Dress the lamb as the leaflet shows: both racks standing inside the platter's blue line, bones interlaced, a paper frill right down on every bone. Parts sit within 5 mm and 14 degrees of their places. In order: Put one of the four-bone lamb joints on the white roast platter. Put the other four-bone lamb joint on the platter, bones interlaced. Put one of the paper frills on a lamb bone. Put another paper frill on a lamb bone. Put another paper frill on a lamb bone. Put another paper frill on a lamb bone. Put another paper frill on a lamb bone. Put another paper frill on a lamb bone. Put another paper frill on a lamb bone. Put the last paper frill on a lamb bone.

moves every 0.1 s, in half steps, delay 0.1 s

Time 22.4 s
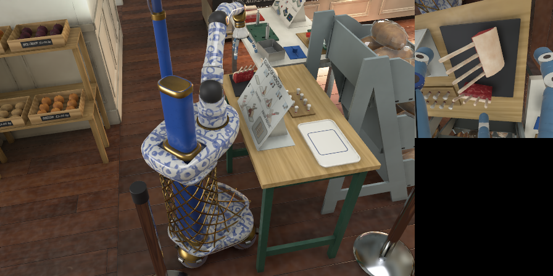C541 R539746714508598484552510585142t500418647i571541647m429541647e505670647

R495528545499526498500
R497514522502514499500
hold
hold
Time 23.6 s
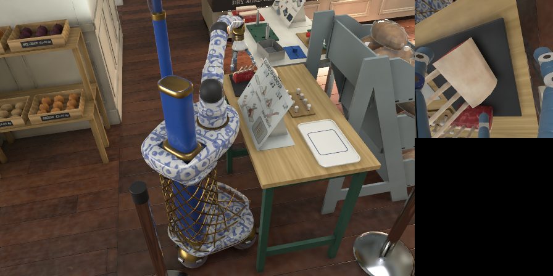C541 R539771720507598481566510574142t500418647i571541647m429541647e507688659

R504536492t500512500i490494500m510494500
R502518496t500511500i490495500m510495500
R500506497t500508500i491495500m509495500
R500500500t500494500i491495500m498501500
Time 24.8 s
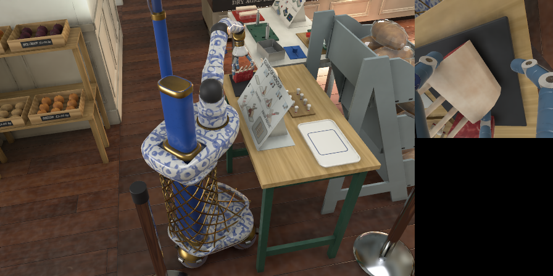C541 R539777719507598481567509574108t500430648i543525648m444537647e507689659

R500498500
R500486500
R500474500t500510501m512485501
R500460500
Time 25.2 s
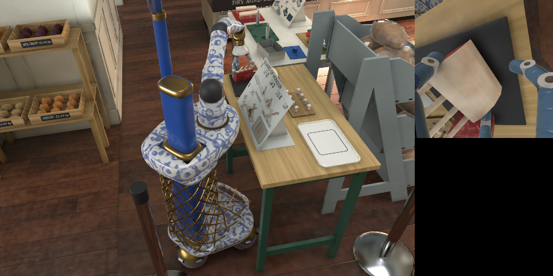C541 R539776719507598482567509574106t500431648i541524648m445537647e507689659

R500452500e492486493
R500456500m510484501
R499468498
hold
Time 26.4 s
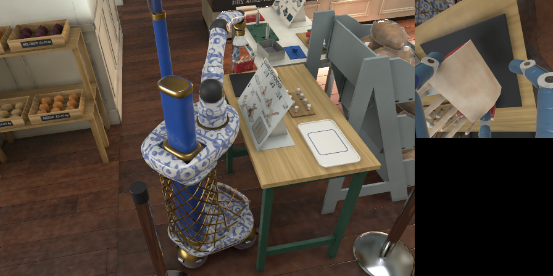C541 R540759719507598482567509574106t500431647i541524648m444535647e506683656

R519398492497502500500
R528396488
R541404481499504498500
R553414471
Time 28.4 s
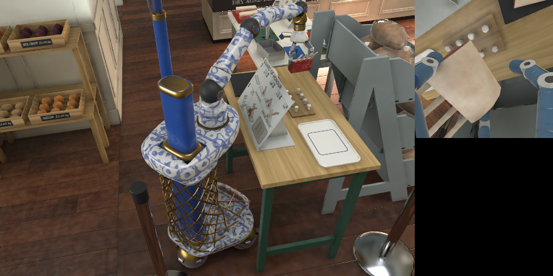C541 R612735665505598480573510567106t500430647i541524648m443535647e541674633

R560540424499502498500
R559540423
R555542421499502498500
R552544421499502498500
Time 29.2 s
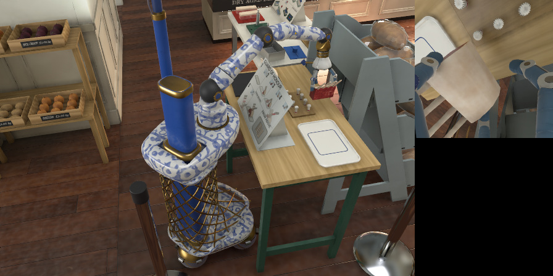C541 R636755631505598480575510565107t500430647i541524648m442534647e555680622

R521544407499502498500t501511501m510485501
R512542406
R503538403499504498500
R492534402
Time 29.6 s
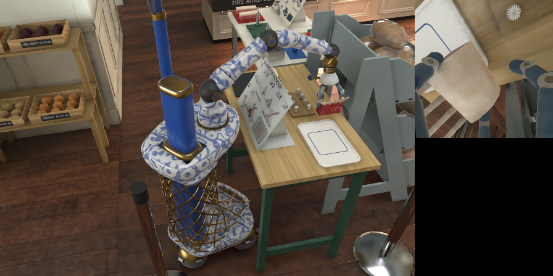C541 R640765610505598480576510564106t500431647i541524648m442534647e560681614

R478528405
R470522414497502500500
R472514433
R480508455498502501500e495490491
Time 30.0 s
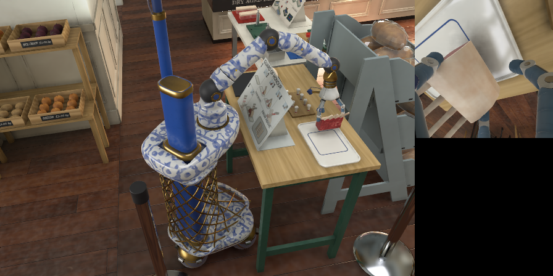C541 R636772591505598479577510563107t500431647i541524648m442534647e559676607

R490502477
hold
hold
hold
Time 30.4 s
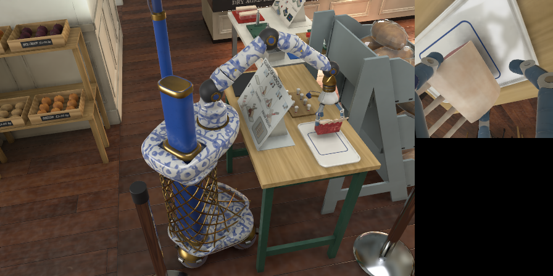C541 R634773586504598479577510563107t500431647i541524648m442534647e559675605

R493510495
R490520490497496500500
R490522490
R493520495
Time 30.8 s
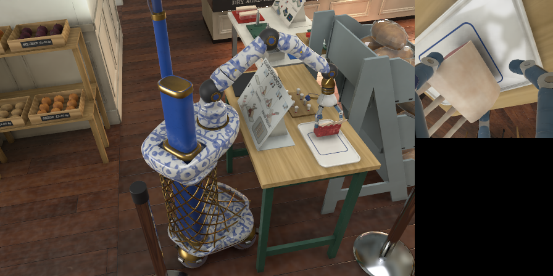C541 R633776585504598478576511564107t500431647i541524648m442534647e559675605

R498518497
R499514498
R497506500
hold
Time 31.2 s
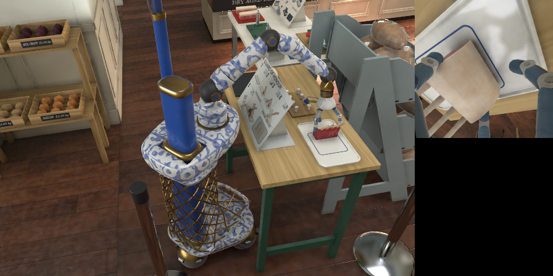C541 R632779584504598478576511564107t500431647i541524648m442534647e560676605

R500502500
hold
R500504500501500502500t501508501m509491501
R500502500t500503501m503496501
Rt500499500i501500500m500501500
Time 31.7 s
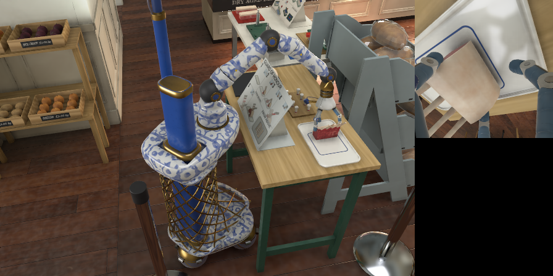C541 R632780584504598478576511564107t500431647i541524648m441535646e560677606

R500500500t500499500i501501500m499500500
Rt500499500i502501500m499500500
Rt500498500i503502500m498500501
Rt500496500i507504500m496502501
Rt500493499i516509499m490504500
Rt500489499i524514499m490504500
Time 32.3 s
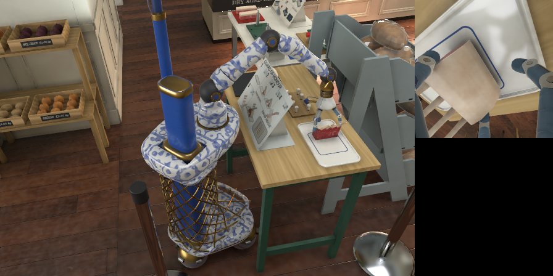C541 R632780584504598478576511564118t500425646i546527648m436538647e560677605

Rt500495501i522513499m494503500
Rt500497500
Rt500501501i506503499m501500500
R500496500
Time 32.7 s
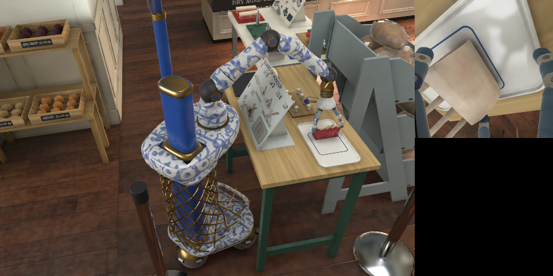C541 R632780584504598478576511564142t500418646i570541647m428542647e560677605

R498480504
R497458510
R495440517500508500500
R496432524501520502500
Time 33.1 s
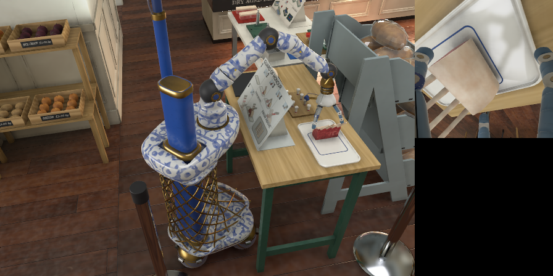C541 R631773586504598478577511563142t500418647i571541647m429541646e559674605

R493440539501538502500
R487454554502554503500
R480466575502560503500
R477474590504558505500
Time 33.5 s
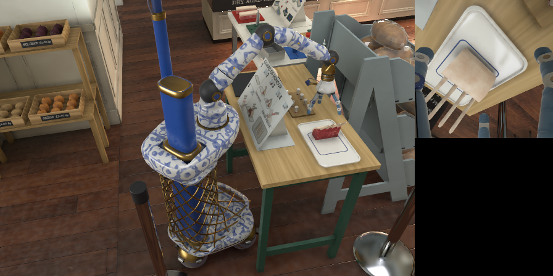C541 R629761596496598480593511536142t500418647i571541647m429541646e555672609

R471480599504554505500
R470486600502550503500
R470488600504546502500
R470490600504542502500
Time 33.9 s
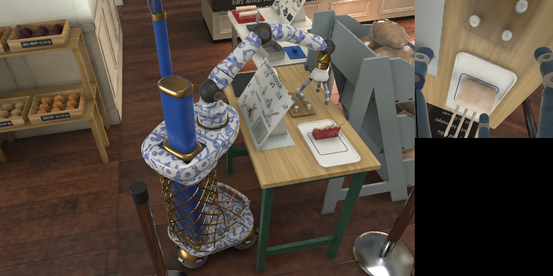C541 R622757617488598485599512498142t500418647i571541647m429541646e553674617

R470494600504540502500
R469494603503540500500
R468494602503538500500
R470494600503536500500
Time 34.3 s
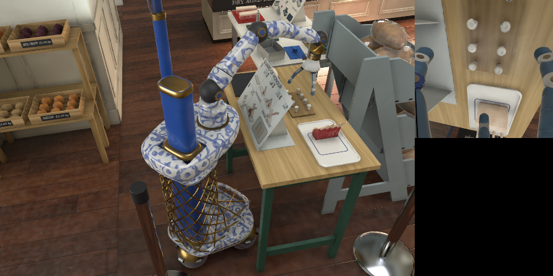C541 R616756639484598492594512468142t500418647i571541647m429541646e549675625

R470496600504536502500
R470496600504538499500e483516536
R470494600504538499500e481516538
R468494602503538500500
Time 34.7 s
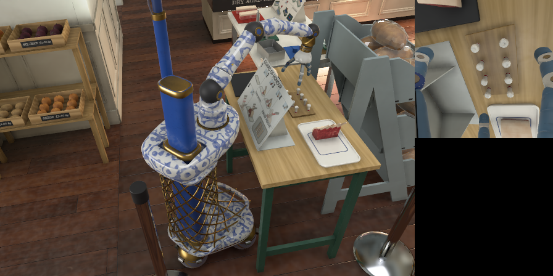C541 R609755662483599498581513443142t500418647i571541647m429541646e546678632

R470494600503538500500
R468494599504538499500
R470492598503540498500
R472490591503538498500
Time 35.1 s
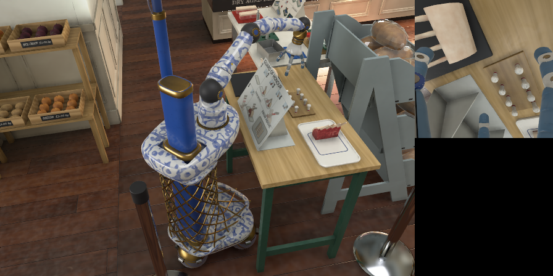C541 R602753684484599505561514422142t500418647i571541647m429541646e542683639

R479492570504530499500
R486494547503522500500
R493498523
R498500507502502499500
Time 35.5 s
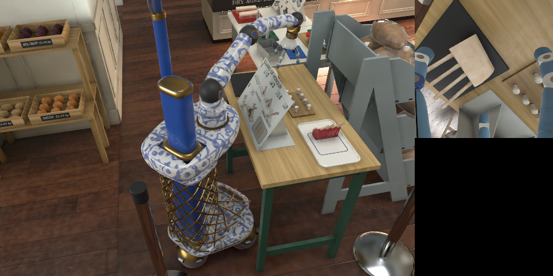C541 R598752697486599509544514411142t500418647i571541647m429541646e541688644

R500498500502500499500
hold
hold
hold
hold
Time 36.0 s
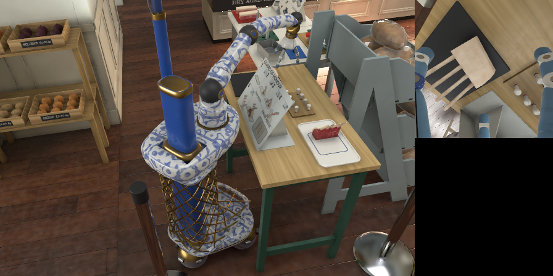C541 R598752698487599509544514411142t500418647i571541647m429541646e541688644

hold
R502498499
hold
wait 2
R497522500
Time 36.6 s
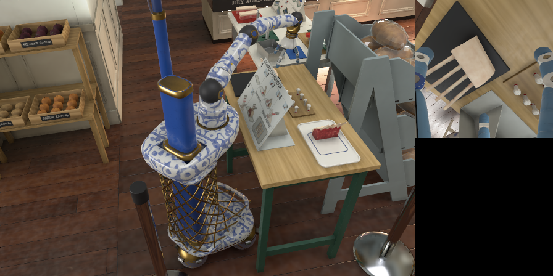C541 R598752698487599509544514411142t500418647i571541647m429541646e541688644

R496546498
R493566501500502500500
R490578500
R491576502
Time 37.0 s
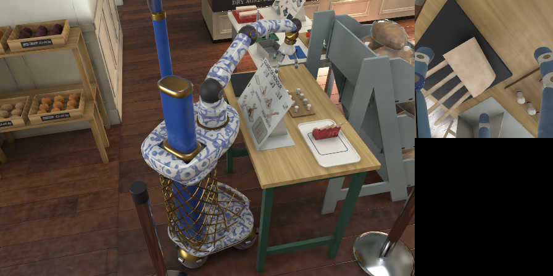C541 R597763698486599510543515411142t500418647i571541647m429541646e540689645

R492566503t500503500i497499500m503498500
R492550503t500508500i493496500m508495500
R492538503t500512500i490494500m510494500
R497520502t500511500i491495500m510494500
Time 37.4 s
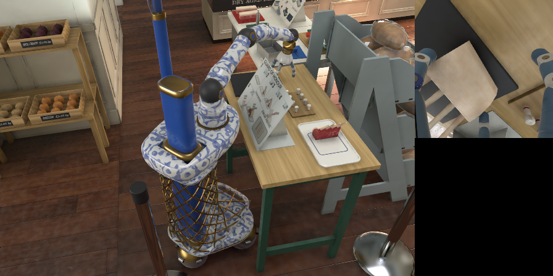C541 R595776699486599509543515411136t500423647i566538647m435538647e539693648

Rt500498500i491495499m510494500
Rt500494500i491495499m499500500
Rt500494500i491495499
Rt500506501i499499501m503497501
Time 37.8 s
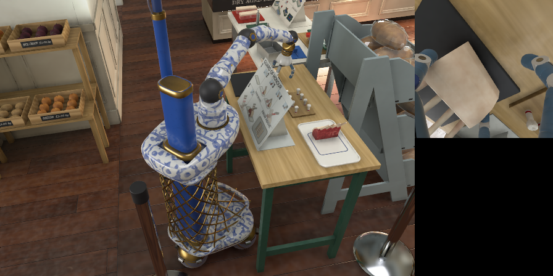C541 R595778699486599510543515411124t500422647i554532647m439536646e539694648

Rt500513502i494497502m514491502
Rt500517502i490494501m520488501
Rm519488501
Ri492495500m517486501
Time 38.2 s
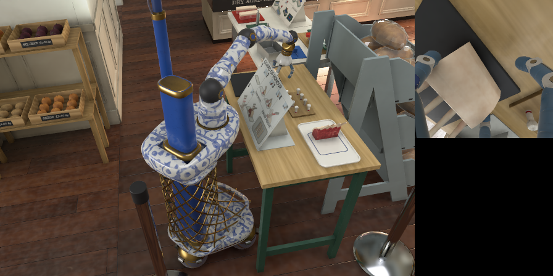C541 R595778699486599509543514411112t500428647i547527648m443537646e539694648

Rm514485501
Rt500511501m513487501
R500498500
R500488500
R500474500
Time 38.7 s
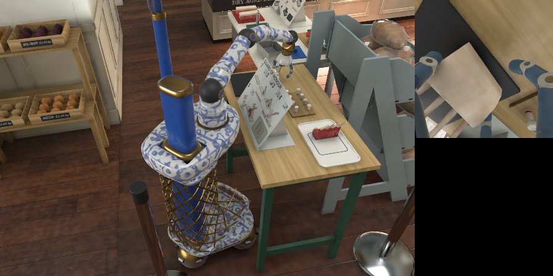C541 R595777699486599510543515411106t500430647i541524648m446537646e539694648

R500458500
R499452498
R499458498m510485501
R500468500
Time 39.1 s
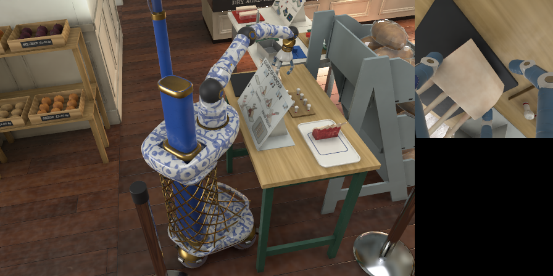C541 R595770699487599510544514411104t500430647i541524648m448537647e538690647

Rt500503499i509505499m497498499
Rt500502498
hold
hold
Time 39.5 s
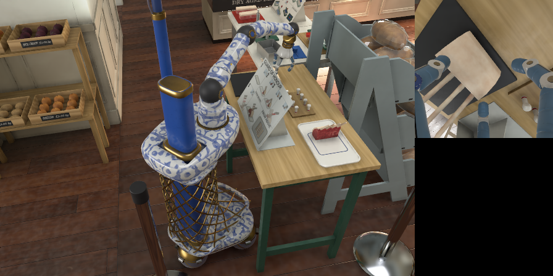C541 R595766699487599510543515411096t500440647i546527647m452526647e538689647

Rt500501500
Rt500498500i503502499m498502500
R501498502500498500500t500492500i508504499m493505500
R502498503499496498500t500487500i512507500m488507500
R504500505499494498500t500483500i515509500m485509500
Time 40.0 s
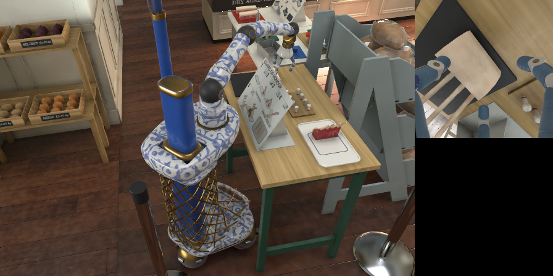C541 R595766699487599510544515411104t500439646i552530646m448530646e538689647

R503500508499492498500t500485501i515509500m485509500
R506498511499492498500m490506500
R506498511498490497500t500494500
R506500511498490497500
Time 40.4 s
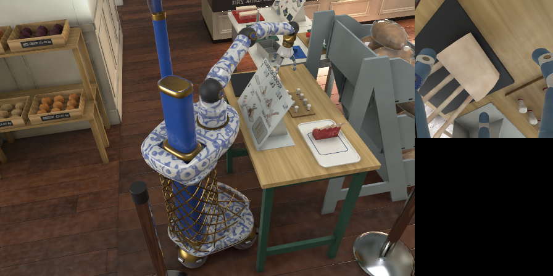C541 R596766701487599508549513414142t500420647i570541646m430541646e540692647

R506500511499490498500t500499499
R505500509499492498500
R505498506499494498500
R502498503499496498500
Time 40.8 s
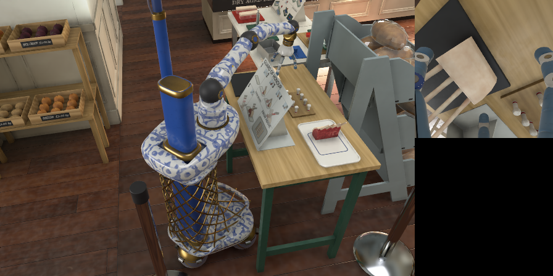C541 R597766703489599505555510417142t500418646i571541646m429541647e542697648

R502500503
hold
hold
hold
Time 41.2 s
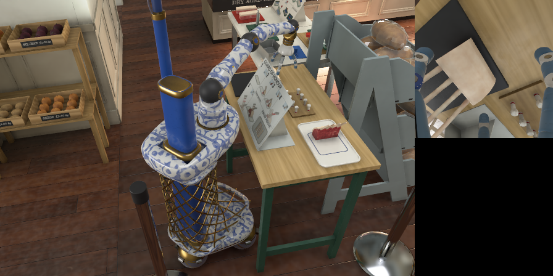C541 R598766703489599504557510418142t500418646i571541646m429541647e543699648

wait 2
R498514501498498501500
R497530502
R496540501
R496540501t500504500i497498500m503498500
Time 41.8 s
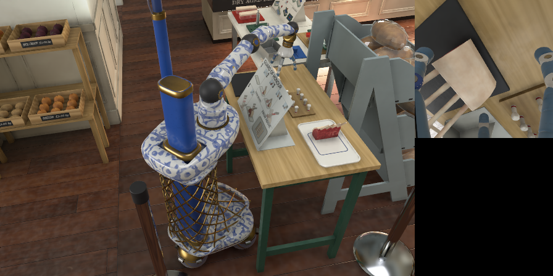C541 R597770704489599503557509419142t500418646i571541646m429541647e543701648

R496536501t500509500i492495500m507496500
R497530500t500512500i489494500m510494500
R497516500t500511500i490494500m510494500
Rt500505501i490494500m509495500
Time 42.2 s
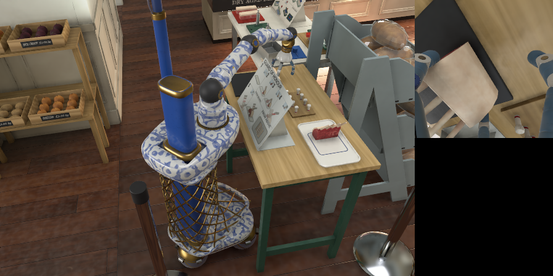C541 R596778704489599503557509419128t500427646i562536647m437536647e542703650

Rt500495501i490494500m499501500
Rt500500502i497499501m504497502
Rt500506502i495497502m508493502
Rt500512502i492495502m515490503
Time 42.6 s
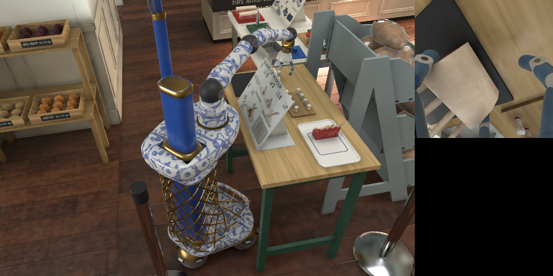C541 R596778704489599504557509419122t500426647i554531647m439536647e542703650

Rm514491502
Rt500512501i491495499m517489501
Ri494497499m515487501
Rt500511501
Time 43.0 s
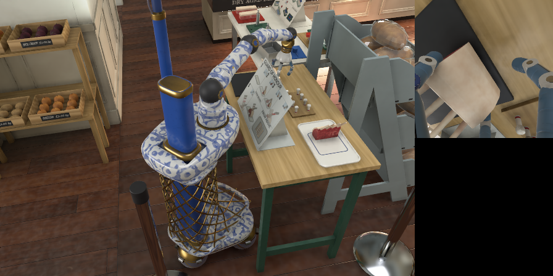C541 R596778704489599503557509419109t500430648i544525648m444537647e542703650

R500500500500500500500m511486501
R500498500
R502486499
R499472498
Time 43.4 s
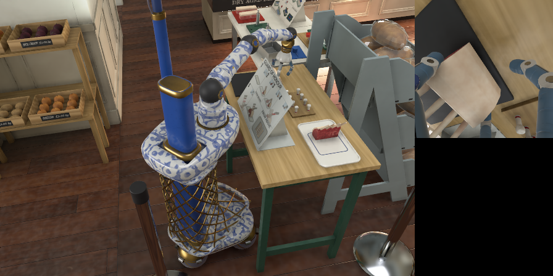C541 R596777704489599503557509418106t500431647i542524648m445537647e542703650

R496460495m510485501
R495454494
R496456495
R496468498m512489501
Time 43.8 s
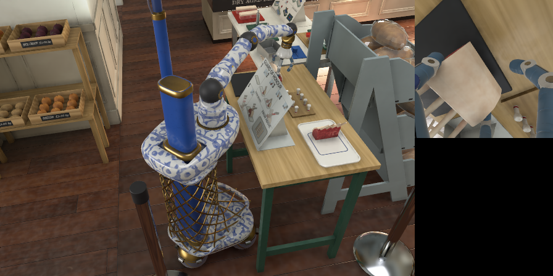C541 R596769703489599503557509418106t500432647i542524648m445536647e541698649

R497482500
hold
hold
Rm510486501
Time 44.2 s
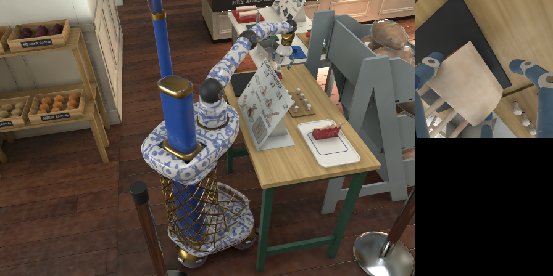C541 R595766703489599503557509418105t500432647i542524648m447538647e541696648

hold
hold
R499498498
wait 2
R510488484500506503500
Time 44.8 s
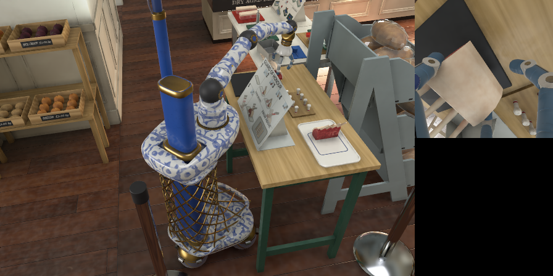C541 R595767703489599503557509418105t500432647i542524648m447538647e540696648

R523476464500514503500
R535464441500520503500m510487501
R540458428498524501500
R538454416498524501500
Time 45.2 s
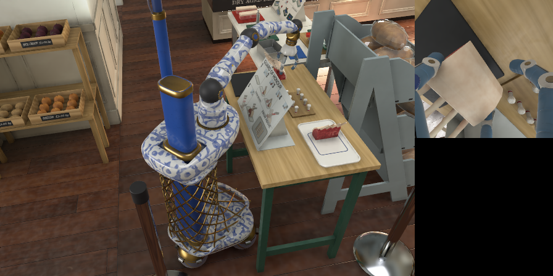C541 R601761694488599504547510412105t500432647i542524648m447538647e542692645

R533454410500524503500
R527454405500522503500
R523456403498522501500
R518458404498520501500e491456469
